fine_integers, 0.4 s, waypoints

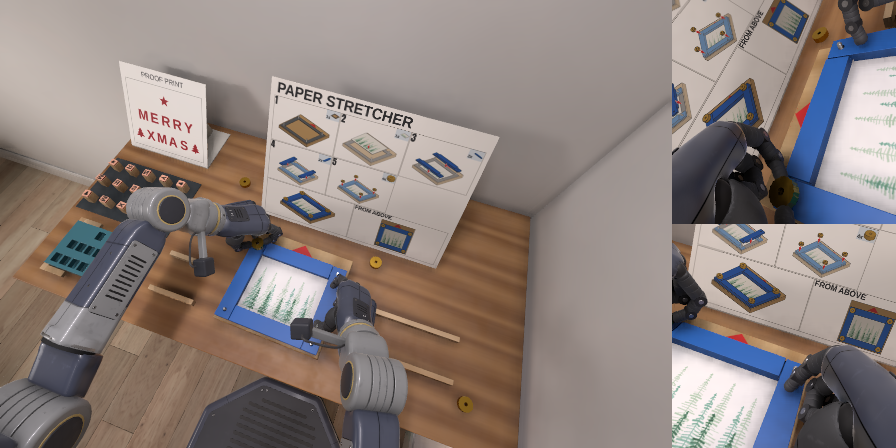R 407 -59 847, 1 43 -90, 100 -3 0, 43, tips 17 8 124, 15 89 124, 6 43 74, -10 40 66, -22 39 59. L 482 124 835, 0 0 -100, -71 70 0, 10, tips 13 -29 107, 21 -64 109, 6 -45 69, -10 -42 61, -21 -40 56. Base. Camera 261 -104 1470, 45 12 -88, 33 -94 4
40748,-5916,84676,-20020,-19496,-4499,4341,1654,779,12377,1483,8894,12442,642,4346,7445,-979,4006,6619,-2161,3900,5942,48211,12397,83465,-12135,28974,26,1048,1346,-2921,10678,2102,-6402,10853,626,-4537,6905,-971,-4169,6146,-2112,-4041,5570,0,0,0

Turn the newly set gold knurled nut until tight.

40437,-5913,83819,-19959,-19478,-4276,3944,1356,829,12380,1403,8452,12400,644,4347,7455,-981,4008,6632,-2158,3880,5984,48202,12367,83454,-12126,28979,41,0,710,-3632,10570,2716,-5694,10693,626,-4540,6830,-978,-4168,6078,-2112,-4046,5531,-4,-41,8
